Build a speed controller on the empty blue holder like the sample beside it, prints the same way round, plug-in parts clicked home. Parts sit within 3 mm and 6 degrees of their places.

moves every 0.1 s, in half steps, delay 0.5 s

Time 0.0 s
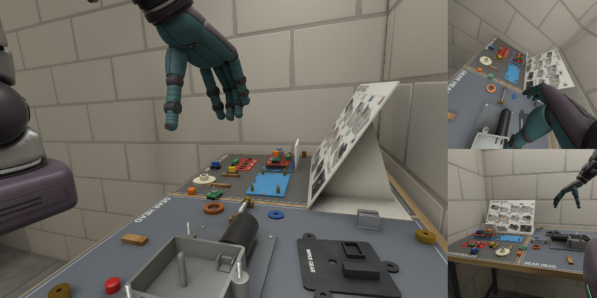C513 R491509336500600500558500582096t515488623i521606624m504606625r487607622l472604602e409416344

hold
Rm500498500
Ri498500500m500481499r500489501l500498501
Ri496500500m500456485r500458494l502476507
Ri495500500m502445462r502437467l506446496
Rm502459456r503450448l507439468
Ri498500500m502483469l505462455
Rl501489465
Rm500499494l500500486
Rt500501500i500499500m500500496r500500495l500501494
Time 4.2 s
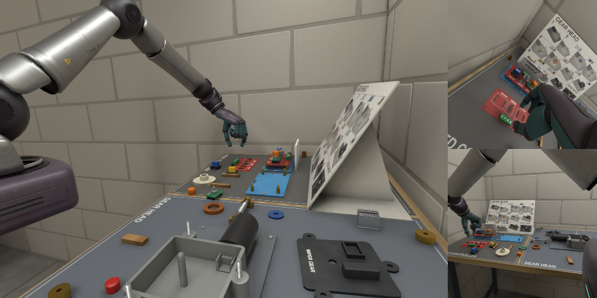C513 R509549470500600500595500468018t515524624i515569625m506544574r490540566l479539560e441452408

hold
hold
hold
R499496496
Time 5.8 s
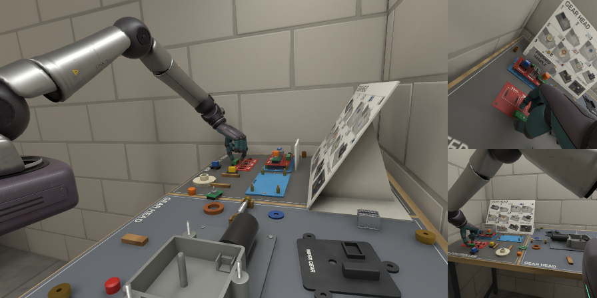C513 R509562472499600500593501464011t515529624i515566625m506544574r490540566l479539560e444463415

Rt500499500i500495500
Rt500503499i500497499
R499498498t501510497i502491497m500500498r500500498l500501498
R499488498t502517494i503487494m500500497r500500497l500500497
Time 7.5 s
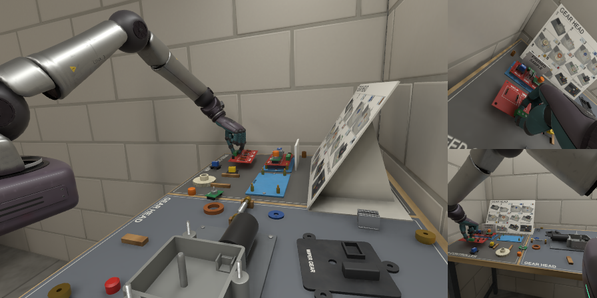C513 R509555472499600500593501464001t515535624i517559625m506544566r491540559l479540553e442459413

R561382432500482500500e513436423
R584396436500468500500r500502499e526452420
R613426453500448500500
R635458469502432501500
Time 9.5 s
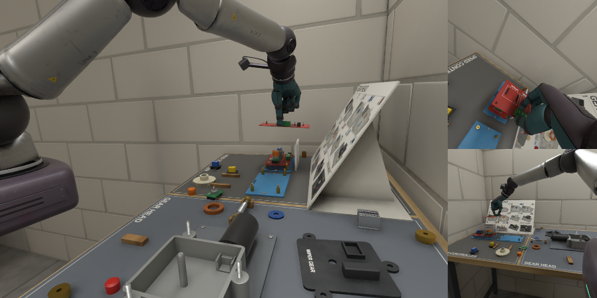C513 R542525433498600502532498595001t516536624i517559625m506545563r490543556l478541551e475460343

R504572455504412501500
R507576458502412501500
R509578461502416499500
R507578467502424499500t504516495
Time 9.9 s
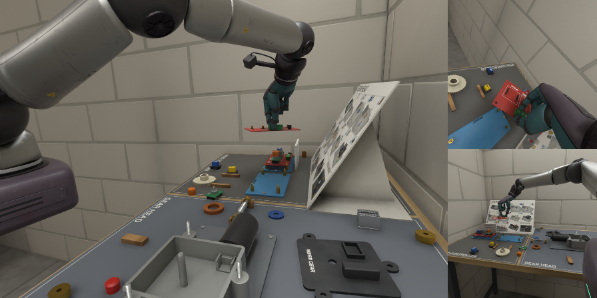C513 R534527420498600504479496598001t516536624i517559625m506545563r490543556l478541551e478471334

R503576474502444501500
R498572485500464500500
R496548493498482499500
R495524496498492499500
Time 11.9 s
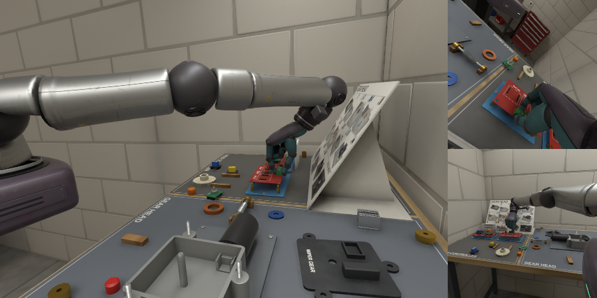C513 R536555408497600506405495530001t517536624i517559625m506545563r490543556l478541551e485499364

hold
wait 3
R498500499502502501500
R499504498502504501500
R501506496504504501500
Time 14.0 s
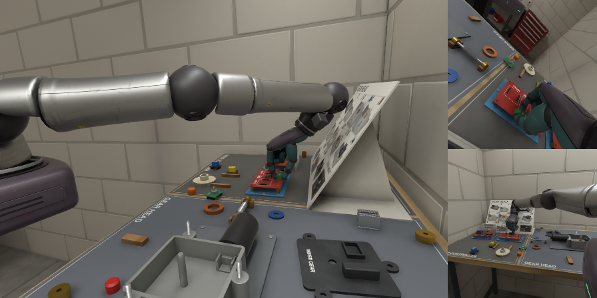C513 R536559407496600508405494532001t517536624i517559625m506545563r490543556l478541551e485501364

Rt500506498i500494498
R496496501t500499500i500501500
Rt500497500i500503500
Rt500496500i500505500
Rt499486500i500514500m500498503r500498504l500500503
R496494499i499512500m500498505l500499503
R493466502500506500500t499491500m500499509r500498507l501498506
R490432507498516501500m500500506r500500504l500499504
R480404521498538501500m500501505r500500504l500500503
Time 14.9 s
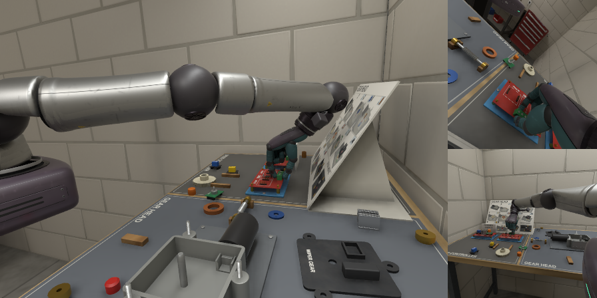C513 R536558407496600508405494532005t517533624i517560625m506545563r490543556l478541551e485500363

R469396535497560503500m500501503l500500502
R463410550496578505500r500500502
R467434559496584505500m500500501r500500502
R475462568496586505500l500500501e480446430
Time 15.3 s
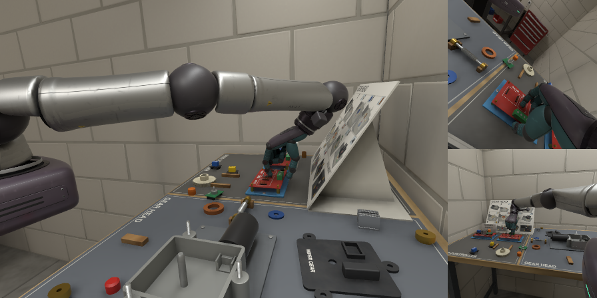C513 R535557408496600508406494532023t516520625i516573625m506543568r490541560l478540554e485499362

R482482574496588505500r500499501
R485494575498588506500
R485498575499588504500l501500501
R485498575498588501500
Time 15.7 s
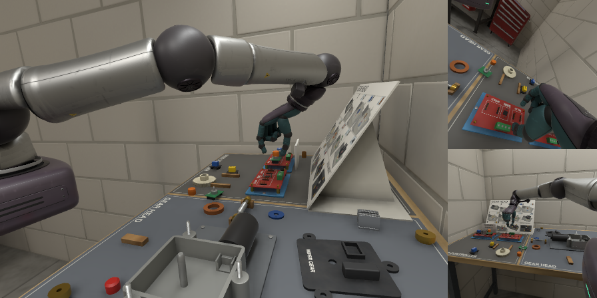C513 R532540413497600507420494560024t516519624i515574625m506544574r490541564l478540558e484485348

R485498575498588501500
R482500572498586501500
R475500566498586501500
R465500552496586501500
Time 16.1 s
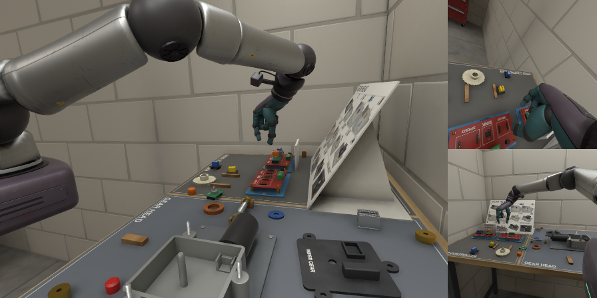C513 R528536426497600505462494592024t516519624i515574625m506544574r490540566l478540559e481475338

R451498540496588499500
R444496528498584499500e377388636
R440492521499580498500e369410636
R440492514498578499500e371436628
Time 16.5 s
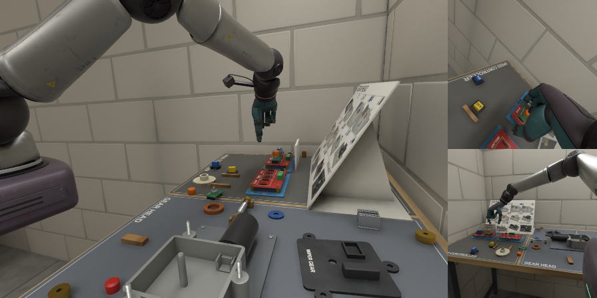C513 R526536439497600504514497599024t516519624i515574625m506544574r490540566l479540560e475461342

R439492516498578499500e375458619
R437494516498580499500e385478609
R435496517496582499500e391494602
R434502519497586497500
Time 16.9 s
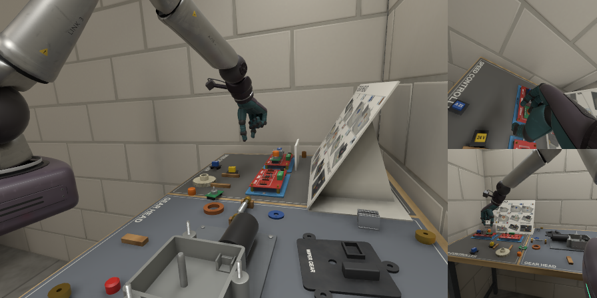C513 R518537447497600502562500578024t516519624i515574625m506544574r490540566l479540560e458440362

R433514523495586496500
R436534530494584498500
R442562536494578498500
R452580537496568499500
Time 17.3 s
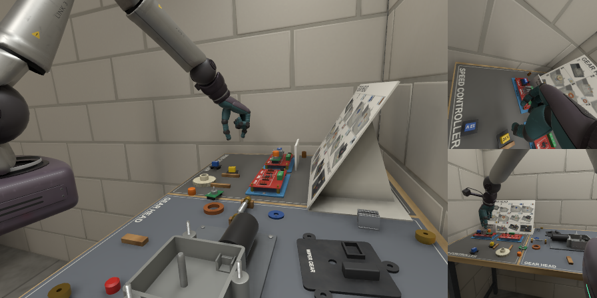C513 R507536450498600503591501541024t516519624i515574625m506544574r490540566l479540560e437431383

R465582530498550499500
R478566519498532499500
R490538507
R498514501500506500500
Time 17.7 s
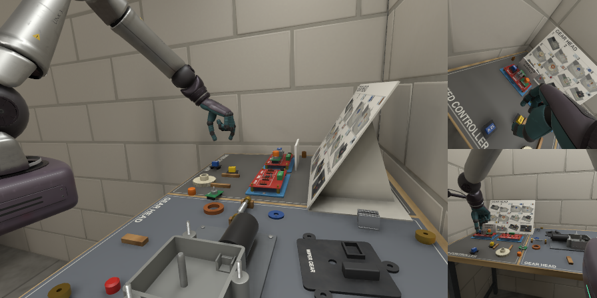C513 R496538454499600502599501490024t516519624i515574625m506544574r490540566l479540560e422434399

hold
hold
R501500498
hold
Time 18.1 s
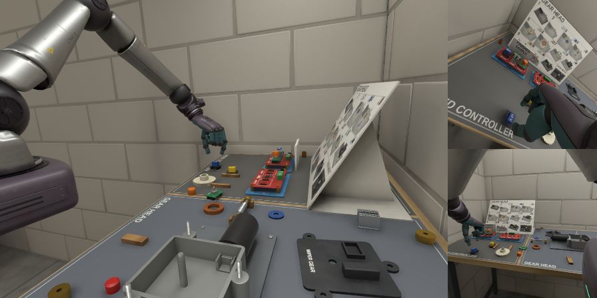C513 R489551460500600500591500458024t516519624i515574625m506544574r490540566l479540560e420446414

hold
R503500497
hold
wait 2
R499518496t499504500i499497500
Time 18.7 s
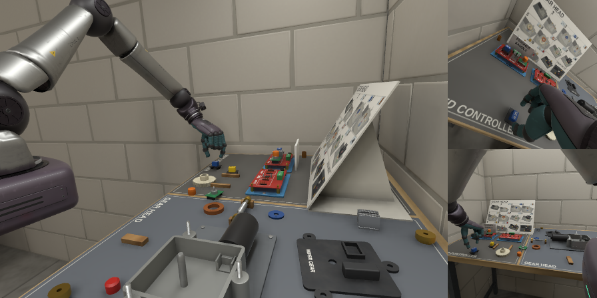C513 R489554461500600500589500454024t516519624i515574625m506544574r490540566l479540560e420448415

R500536494500502500500t499505500i499495500
R500542494t500505500i500495500
R501532498502502501500t500505500i500495500e512518510
R499516498t500505500i500495500
Rt500504500i500495500
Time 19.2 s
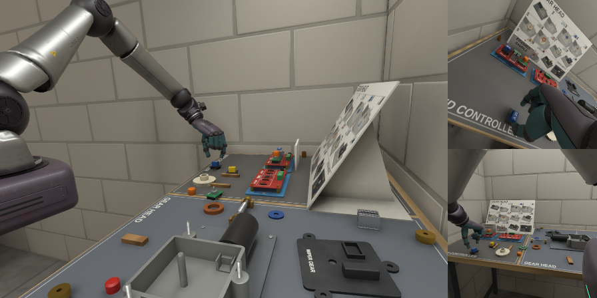C513 R489554460500600500589500454024t516519624i515574625m506544574r490540566l479540560e420448415

R499500498t500505500i500495500
Rt500504500i501495500
Rt500500499i500498500
Rt500505498i501493498r500500499l500500499
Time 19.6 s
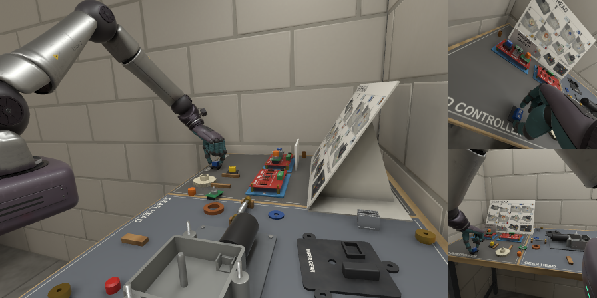C513 R489561460500600500589500454016t515525625i515569625m506544574r490540566l479540560e421451418

Rt501512496i502488496m500500497r500500497l500500497
R501496496t501516496i502485495
R501486496m500500497r500500497l501500497
R501474496m500500497r500500497
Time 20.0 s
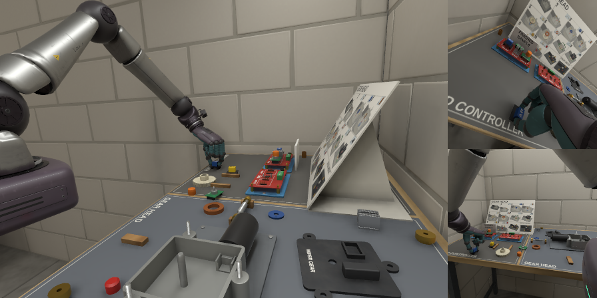C513 R489562460500600501588500453009t515530625i515564626m506544574r490540566l479540560e422451418

R501458498t502515495m500500497r500500497l500500498
R501450498m500500497r500500497l500500498
R501458498
Rm500500497r500501497l500501498
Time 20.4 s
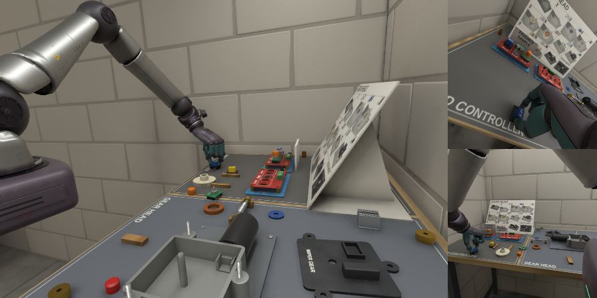C513 R489562460500600500588500453008t515530624i516562625m506544572r490540564l479540557e422451418

hold
hold
R514468485m500500497r499501499l500501498
R531440471500496500500
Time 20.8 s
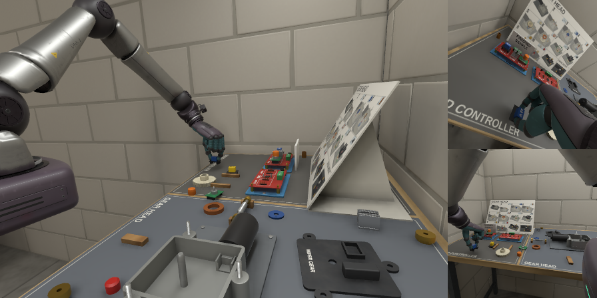C513 R489555460500600501588500453007t515531624i515562625m507544568r490540560l479540555e421448415

R558418448500484500500
R575422432500468500500m500501499r500501499
R588444421500448500500
R591470418502430501500
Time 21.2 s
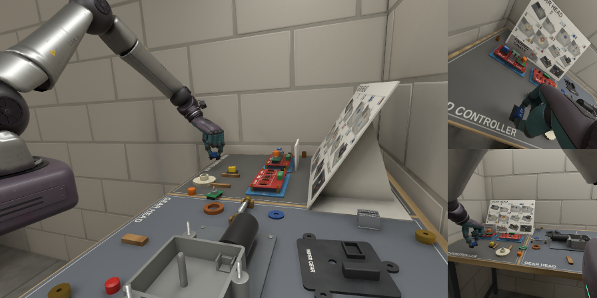C513 R489553460500600500588500453007t515531624i515562625m507544566r491541558l479541553e421447414

R586490422502420501500
R575498432502418501500
R562500442502420499500
R554500449502422499500
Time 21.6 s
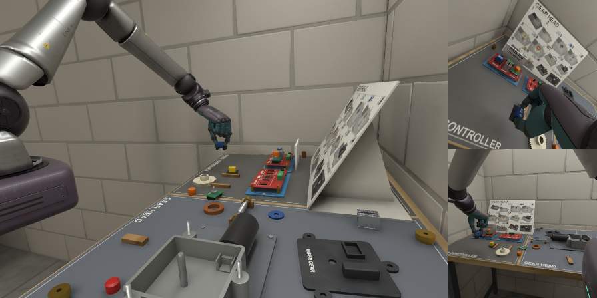C513 R495543455500600500591500458007t515531624i515562625m507544563r490541557l478542551e422439406

R550498454504426499500e594506372
R550498456504428499500e599522360
R547502459504428499500e604542350
R547510459504424499500e611572340
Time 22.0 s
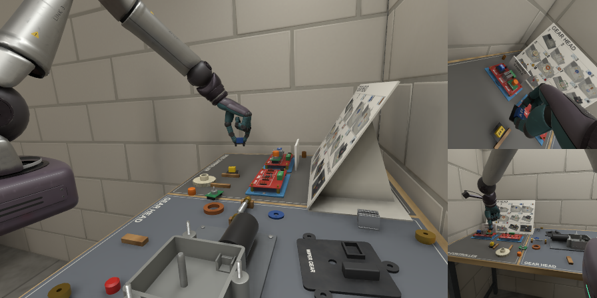C513 R513538440498600500600502506008t515531624i515562625m507545562r490542556l478542551e431432390

R544522462504422499500e611600342
R539538465506424500500e603624361
R528552475506438500500e585622397
R517562484504458499500
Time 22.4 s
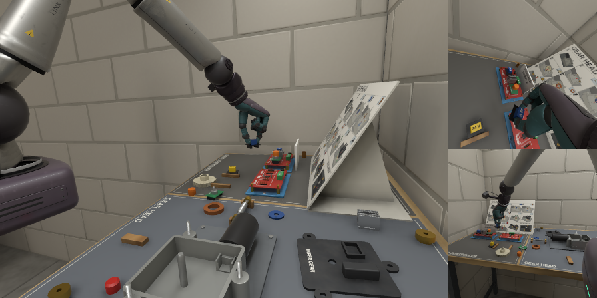C513 R522538431498600501587501550008t515531624i515562625m507545562r490542556l478542551e447432369

R507556491502476499500
R499536496
hold
hold
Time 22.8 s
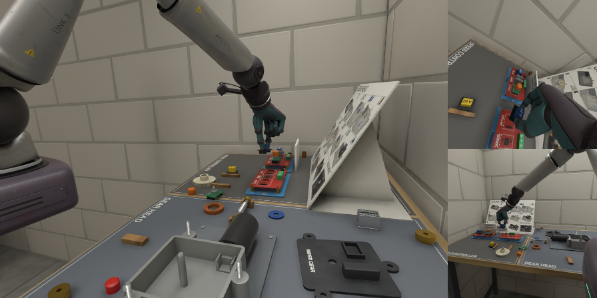C513 R530542424498600501555500584008t515531624i515562625m507545562r490542556l478542551e466447343

hold
hold
hold
R496496501
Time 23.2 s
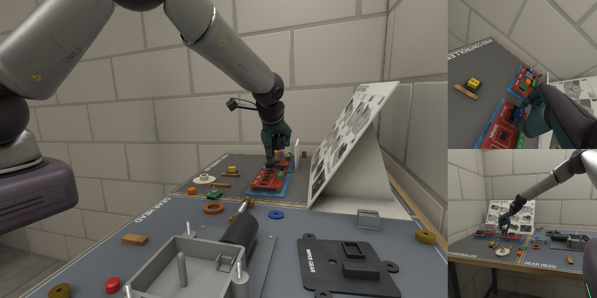C513 R533552422498600503537498593008t515531624i515562625m507545562r490542556l478542551e474461335

hold
hold
R498498501
hold
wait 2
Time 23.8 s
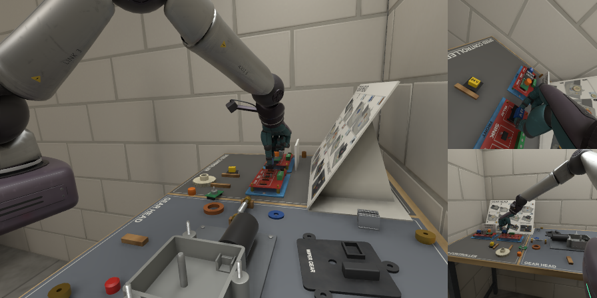C513 R532552422498600503537498593008t515531624i515562625m507545562r490542556l478542551e474461335

R496500499
R496502501502498501500
R496506501
R496510499
R496512499
R496512499
R496512499
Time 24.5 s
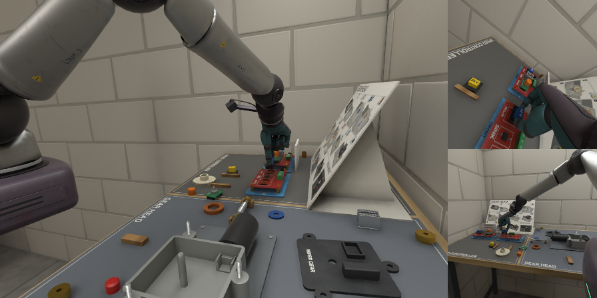C513 R532552423498600503537498593008t515531624i515562625m507545562r490542556l478542551e474461335

R498516499
R498520499
R496524499
R496526499
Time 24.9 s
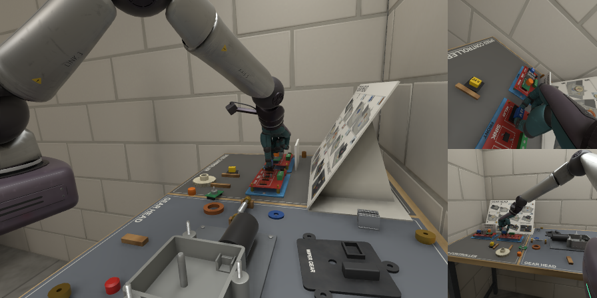C513 R532554423498600504537497593008t515531624i515562625m507545562r490542556l478542551e475462334

R496530499
R496534499
R496532499
R497538497
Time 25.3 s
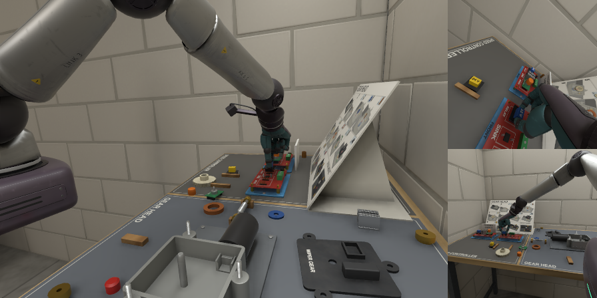C513 R532555423499600504537497593008t515530624i515562625m507545562r490542556l478542551e475463335

R497542497
R501502502500500500500
hold
hold
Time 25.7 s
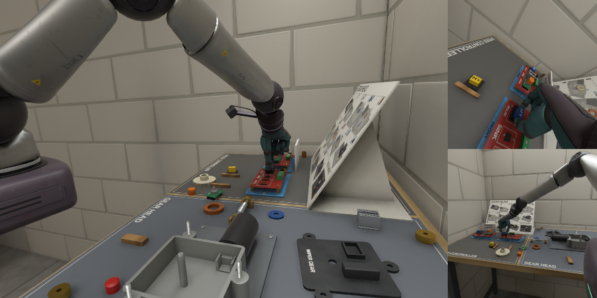C513 R532556423499600504537497593008t515530623i515562625m507545562r490542556l478542551e475464335

hold
hold
hold
R500502500t501511497i502490497r500501500
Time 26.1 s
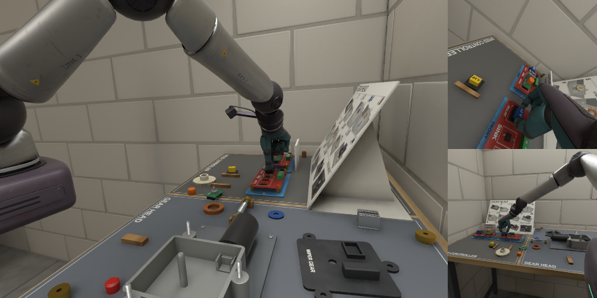C513 R532556423499600504537497593008t515530623i515562625m507545562r490542556l478542551e475464335

R500500500t500503499i500497499r500501500
Rt500499500i500501500r500499500
Rt500497500i500504500r500499500
Rt500495500i500507500m500500501
R496492499t500493500i500509500m500500502r500499502l501498503
R492460498500498500500t499492500m500498507r500499506l500498505
R484428491500494500500t500497500m500499508l500499504
R454418471499484498500t500500501m500499507l500500502
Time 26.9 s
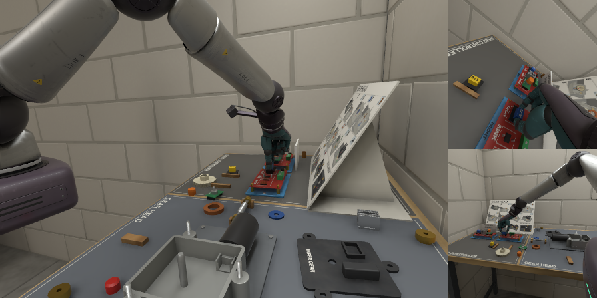C513 R532556423499600504537497593010t515529624i515562625m507545562r490543556l478542551e475463335

R419430448497474497500m499500505r500500502l500500502
R388458432497466497500r500500502
R374480423496464499500t500501500r500500502
R369496420496468499500r500500502l501500502
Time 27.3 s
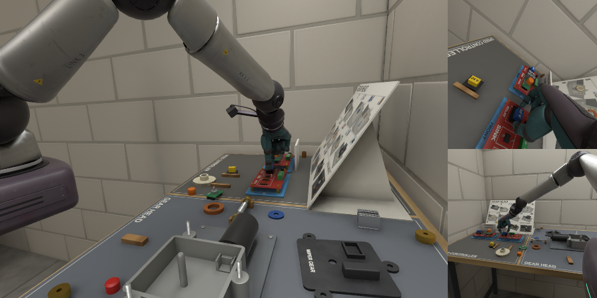C513 R532554423499600504537497593021t515521624i515571625m507544565r490541559l479540553e475462335

R371508420496474499500r500500502
R385530429498482499500e448494425
R404554442499488502500l500500501
R436568461
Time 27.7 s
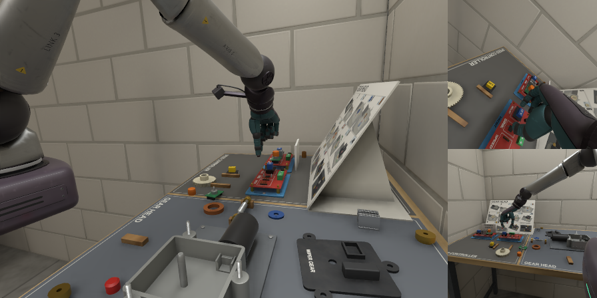C513 R521542416500600503524497597022t515521625i516572625m506543573r490541563l478540557e466454325

R461566477
R480544490
R490522497
hold
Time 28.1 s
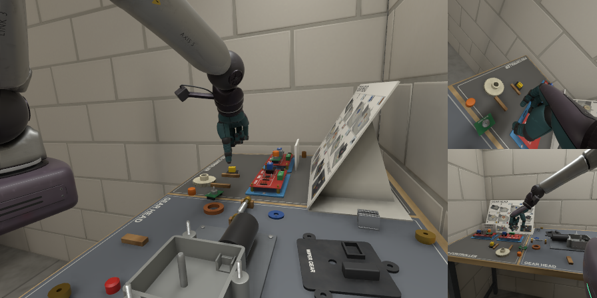C513 R499543402502600501507499600021t515522624i516572625m506543574r490541565l479539558e455449310

R498500499
hold
R498502499t500505500i500497500
R498518499498498499500
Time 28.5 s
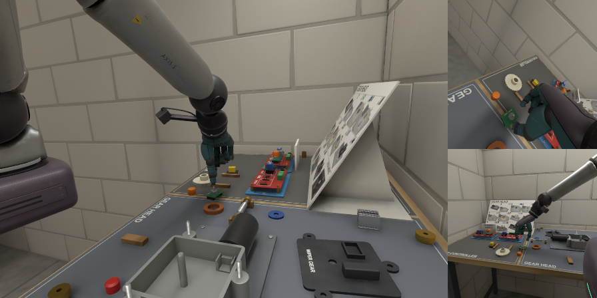C513 R490554396500600501505499600021t515522624i516572625m506543574r490541566l478539559e455453305

R498536501t500505500i500497500
R498540501t499504500i499497500
R498532499t499504500i499497500
R498518499t500504500i500496500
Rt500504500i500496500
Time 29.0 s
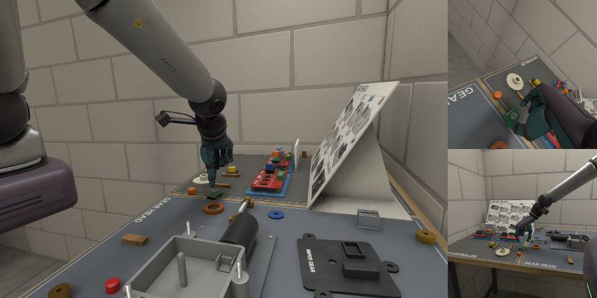C513 R490555396500600501505499600020t515523624i516572625m506543574r490541566l478539559e455453305

Rt500504500i500496500
Rt500505500i500496500
Rt500506500i500495500
Rt500506499i500495500
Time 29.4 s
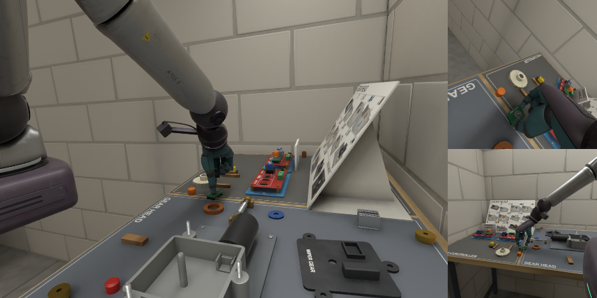C513 R490561396500600500504500600012t515529624i515568625m506543574r490541566l478539559e458456307

Rt500508499i500500499
Rt500503499i500497499
Rt501508498i501492498
R498500499t501512496i502486496m500500497r500500497l500500498
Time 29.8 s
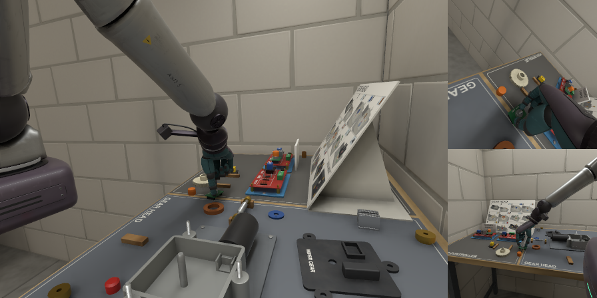C513 R490561396500600500504500600007t515532625i515565625m506543574r490541566l478539559e459457307

R498490499t502516495i503483495l501500497
R498476499m500500497r500500497
R498458499i502485495m500500497r500500497l501501498
R498448499m500500497l501500498
R498460499t502516494m500500497r500500497l500500498
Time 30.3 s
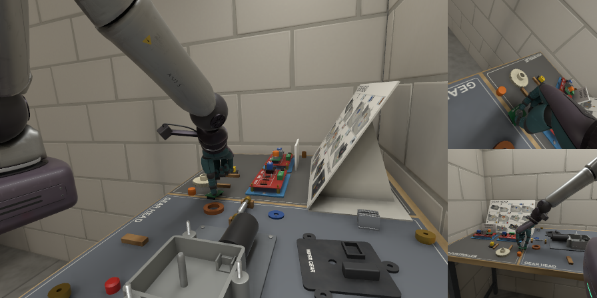C513 R490561396500600500504500600004t515535625i515563626m506543574r490541566l478539559e459457307

R498478499
Rm500500497r500500497l500500498
hold
Rm500500497r500501498l500501498
